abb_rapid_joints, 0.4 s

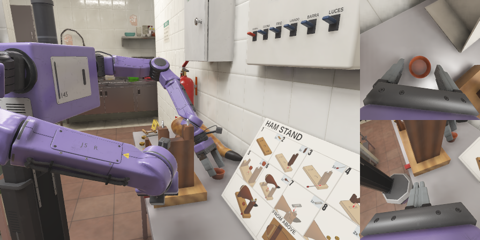R joints 78 59 78 87 117 73 -116, 488 -201 122, -15 72 -67, 98 20 0, 3. L joints 89 30 52 83 48 32 54, 624 140 36, 51 -19 -84, -35 -94 0, 80. Torso joints 824. Base. Camera 652 -751 469, -19 95 -25, 98 19 -1
T_ROB_R: MoveAbsJ [77.7,58.9,77.8,86.9,117.3,72.8,-116.4], vmax, fine, tool0;
T_ROB_R: g_MoveTo 2.8;
T_ROB_L: MoveAbsJ [89.3,29.7,51.6,83.3,48.4,32.0,54.2], vmax, fine, tool0;
T_ROB_L: g_MoveTo 79.5;
Set_torso [823.6];
Set_base [0.0,0.0,0.0];

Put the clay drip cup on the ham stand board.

T_ROB_R: g_MoveTo 6.4;
T_ROB_L: MoveAbsJ [87.6,28.9,51.9,81.4,47.6,31.2,54.9], vmax, fine, tool0;
